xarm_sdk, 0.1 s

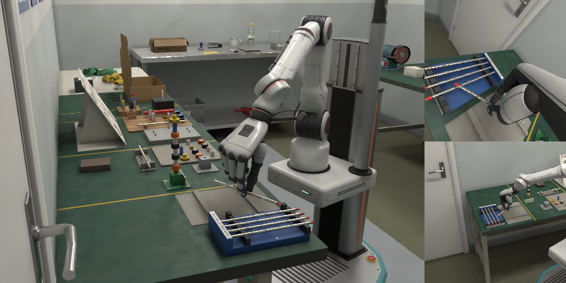R 584 235 76, 0 -2 -100, 98 20 -1, 0, tips 22 55 176, 23 79 178, 10 64 89, -15 60 80, -31 60 72. Base. Camera 1304 1076 600, -55 -77 -33, -81 58 0
arm.set_servo_cartesian([584.4, 235.5, 76.0, -179.6, 0.8, 101.8])
arm.set_gripper_position(0)
arm.move_thumb(21.7, 54.5, 176.1)
arm.move_index(23.0, 78.8, 177.5)
arm.move_middle(9.5, 64.1, 89.4)
arm.move_ring(-14.6, 60.2, 79.6)
arm.move_little(-31.4, 59.8, 72.3)
base.move(0.0, 0.0, 0.0)

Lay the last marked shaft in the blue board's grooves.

arm.set_servo_cartesian([586.1, 245.0, 77.1, -180.3, -0.5, 112.8])
arm.move_thumb(22.6, 62.8, 173.7)
arm.move_index(23.8, 70.7, 175.2)
arm.move_middle(9.5, 64.2, 89.3)
arm.move_ring(-14.8, 60.6, 79.1)
arm.move_little(-30.8, 59.8, 72.3)
base.move(0.0, 0.2, 0.0)
